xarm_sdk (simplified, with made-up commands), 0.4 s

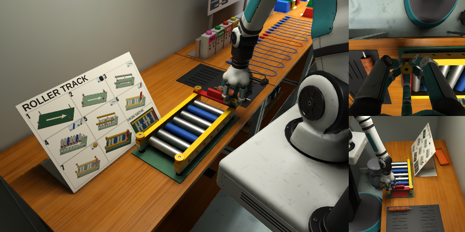R 425 -192 90, 0 0 -100, 68 73 0, 23, tips 0 -19 147, 18 -5 147, 11 15 146, -12 16 147, -20 -6 146. Base. Camera -41 501 662, 59 -50 -63, -65 -76 -1
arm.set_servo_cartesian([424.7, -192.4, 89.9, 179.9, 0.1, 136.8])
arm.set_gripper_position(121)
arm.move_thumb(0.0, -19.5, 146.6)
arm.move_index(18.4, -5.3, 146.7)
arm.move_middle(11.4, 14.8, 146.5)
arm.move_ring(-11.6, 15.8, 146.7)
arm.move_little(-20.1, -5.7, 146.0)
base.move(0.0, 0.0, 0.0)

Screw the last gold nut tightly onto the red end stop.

arm.set_servo_cartesian([423.7, -192.9, 90.2, 180.3, -0.1, 86.4])
arm.set_gripper_position(42)
arm.move_thumb(0.0, -8.6, 140.7)
arm.move_index(3.0, -1.3, 138.2)
arm.move_middle(1.9, 3.8, 139.0)
arm.move_ring(-1.5, 2.4, 138.3)
arm.move_little(-6.4, -3.8, 139.5)
